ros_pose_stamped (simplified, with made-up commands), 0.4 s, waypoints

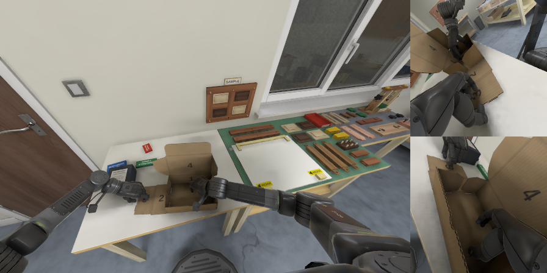R 393 -27 17, 1 0 -100, 81 59 1, 58, tips 15 12 124, 24 85 125, 6 85 125, -10 40 66, -21 39 60. L 410 264 7, -1 -11 -99, 7 99 -11, 20, tips 17 -22 107, 17 -72 108, 6 -43 74, -10 -40 66, -21 -39 60. Base. Camera 72 -11 708, 73 -11 -67, -15 -99 0
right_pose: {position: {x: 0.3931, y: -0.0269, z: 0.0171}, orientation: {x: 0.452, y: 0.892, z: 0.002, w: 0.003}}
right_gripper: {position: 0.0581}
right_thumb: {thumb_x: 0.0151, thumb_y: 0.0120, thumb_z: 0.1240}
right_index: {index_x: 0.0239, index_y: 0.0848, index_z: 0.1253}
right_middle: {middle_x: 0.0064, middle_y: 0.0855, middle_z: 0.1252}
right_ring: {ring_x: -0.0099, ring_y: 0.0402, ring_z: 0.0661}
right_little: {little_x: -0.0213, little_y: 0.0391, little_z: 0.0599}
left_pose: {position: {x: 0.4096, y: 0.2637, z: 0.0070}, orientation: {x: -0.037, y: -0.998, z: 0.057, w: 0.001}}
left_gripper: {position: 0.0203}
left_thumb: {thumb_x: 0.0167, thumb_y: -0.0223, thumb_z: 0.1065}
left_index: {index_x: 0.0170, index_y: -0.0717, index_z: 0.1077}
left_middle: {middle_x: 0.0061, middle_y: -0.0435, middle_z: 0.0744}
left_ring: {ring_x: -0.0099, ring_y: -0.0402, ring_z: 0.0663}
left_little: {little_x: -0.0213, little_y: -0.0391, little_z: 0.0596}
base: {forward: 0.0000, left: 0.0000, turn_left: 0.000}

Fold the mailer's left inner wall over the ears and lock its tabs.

right_pose: {position: {x: 0.3889, y: -0.0313, z: 0.0035}, orientation: {x: 0.453, y: 0.891, z: -0.004, w: 0.000}}
right_gripper: {position: 0.0564}
right_thumb: {thumb_x: 0.0151, thumb_y: 0.0114, thumb_z: 0.1250}
right_index: {index_x: 0.0239, index_y: 0.0850, index_z: 0.1253}
right_middle: {middle_x: 0.0063, middle_y: 0.0819, middle_z: 0.1256}
right_ring: {ring_x: -0.0099, ring_y: 0.0401, ring_z: 0.0660}
right_little: {little_x: -0.0211, little_y: 0.0391, little_z: 0.0600}
left_pose: {position: {x: 0.4106, y: 0.2624, z: -0.0021}, orientation: {x: -0.037, y: -0.998, z: 0.056, w: 0.000}}
left_gripper: {position: 0.0200}
left_thumb: {thumb_x: 0.0166, thumb_y: -0.0222, thumb_z: 0.1066}
left_index: {index_x: 0.0170, index_y: -0.0718, index_z: 0.1078}
left_middle: {middle_x: 0.0061, middle_y: -0.0435, middle_z: 0.0745}
left_ring: {ring_x: -0.0099, ring_y: -0.0402, ring_z: 0.0664}
left_little: {little_x: -0.0214, little_y: -0.0392, little_z: 0.0600}
base: {forward: 0.0000, left: -0.0001, turn_left: 0.000}
